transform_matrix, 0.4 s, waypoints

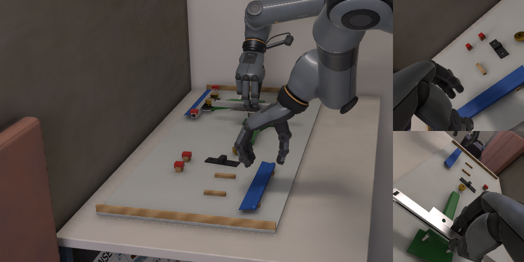R 628 -324 75, 1 1 -100, 7 100 1, 9, tips 16 32 123, 24 57 125, 6 57 125, -13 42 57. L 509 82 97, -1 0 -100, -100 -2 1, 46, tips 17 -16 124, 26 -78 125, 6 -78 124, -15 -79 121. Camera 238 1329 650, 30 -88 -36, -95 -30 -5
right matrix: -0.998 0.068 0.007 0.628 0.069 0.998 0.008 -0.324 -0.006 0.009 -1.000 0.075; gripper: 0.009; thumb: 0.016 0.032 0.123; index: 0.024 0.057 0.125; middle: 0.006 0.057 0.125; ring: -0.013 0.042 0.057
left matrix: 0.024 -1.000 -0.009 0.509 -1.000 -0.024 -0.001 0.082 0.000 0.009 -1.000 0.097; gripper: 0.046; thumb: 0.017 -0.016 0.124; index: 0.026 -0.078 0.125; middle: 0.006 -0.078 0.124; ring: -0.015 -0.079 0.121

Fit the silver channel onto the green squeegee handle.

right matrix: -1.000 -0.011 -0.003 0.619 -0.011 1.000 0.011 -0.333 0.002 0.011 -1.000 0.074; gripper: 0.000; thumb: 0.019 0.051 0.117; index: 0.023 0.046 0.121; middle: 0.006 0.047 0.120; ring: -0.013 0.043 0.056
left matrix: 0.025 -1.000 -0.009 0.509 -1.000 -0.025 -0.001 0.083 0.000 0.009 -1.000 0.096
